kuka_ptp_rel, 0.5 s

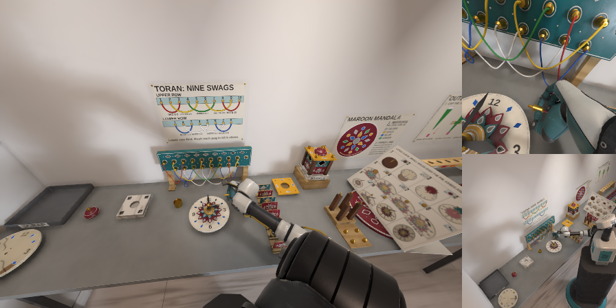R joints -7 38 99 18 -51 67, 456 -444 47, 29 30 -91, 69 -72 -1, 2, tips 18 34 106, 19 57 108, 6 44 64, -10 41 58, -21 40 52. Torso joints 417. Base. Head -45 35. Camera 56 -68 717, 58 -58 -58, -71 -71 0

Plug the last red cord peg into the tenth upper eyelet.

PTP_REL {A1 -1.22, A2 9.71, A3 6.85, A4 4.65, A5 -15.07, A6 28.91}
GRIP(0.0)
SET_thumb({thumb_x 0.0, thumb_y 1.0, thumb_z -0.6})
SET_index({index_x -0.3, index_y -1.5, index_z -1.5})
SET_middle({middle_x 0.0, middle_y 0.9, middle_z -1.5})
SET_ring({ring_x -0.5, ring_y 1.0, ring_z -0.5})
